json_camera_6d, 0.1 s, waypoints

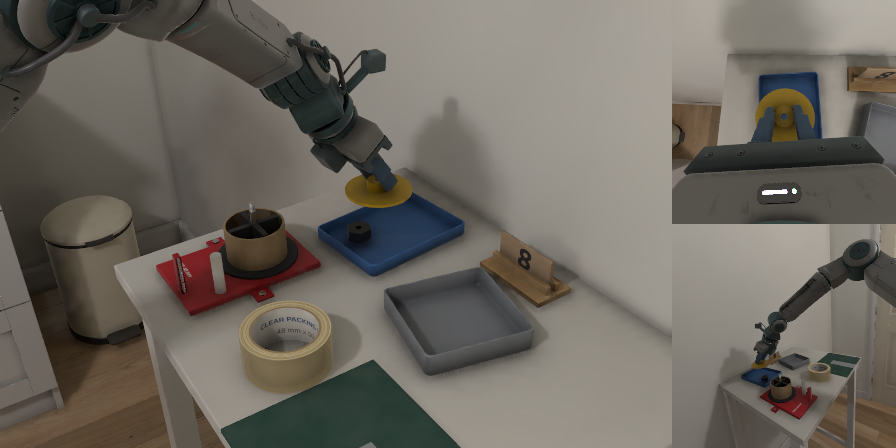R 57 -65 1043, 48 49 73, 62 39 -68, 28. Base. Camera 1457, -4 -85 -53
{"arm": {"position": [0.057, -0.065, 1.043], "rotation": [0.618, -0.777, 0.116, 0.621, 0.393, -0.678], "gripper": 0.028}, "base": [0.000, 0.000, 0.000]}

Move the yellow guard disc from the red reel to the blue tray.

{"arm": {"position": [0.100, -0.040, 1.073], "rotation": [0.619, -0.778, 0.107, 0.614, 0.395, -0.683], "gripper": 0.018}, "base": [0.000, 0.000, 0.000]}
